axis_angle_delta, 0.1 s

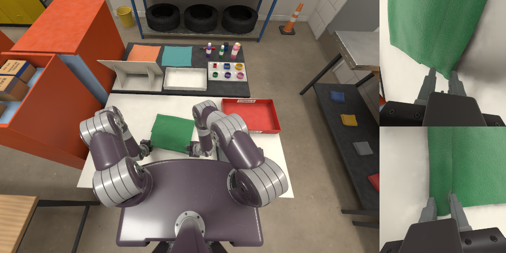R 328 15 47, 28 47 -83, 96 -8 28, 28. L 367 268 45, 58 -6 -81, -80 8 -59, 26. Base. Head 0 63. Camera 6 2 1013, 45 0 -89, 0 -100 0

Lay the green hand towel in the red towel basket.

right position: -0.1 -0.2 0.9; rotation: -0.79 0.22 -0.57 1.3; gripper: 3.0
left position: -0.1 0.0 0.9; rotation: 0.58 0.82 -0.01 1.2; gripper: 2.9
